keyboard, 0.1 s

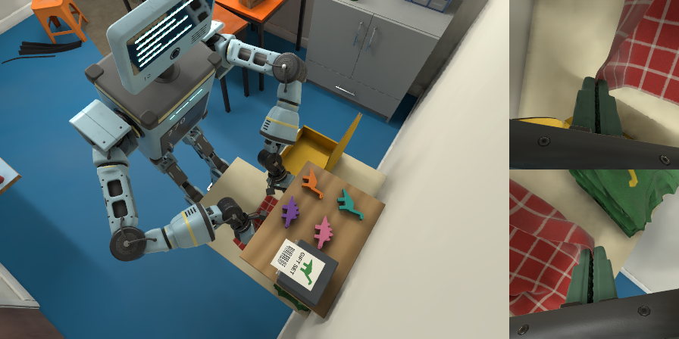R -11 1056 243, 48 81 -34, 21 -49 -85, 2. L 111 1059 418, 42 81 -41, -71 57 40, 2. Base. Camera 1936, -3 89 46, 100 3 0

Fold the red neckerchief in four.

R> a7 r12 w4 x2 L> a5 r12 w5
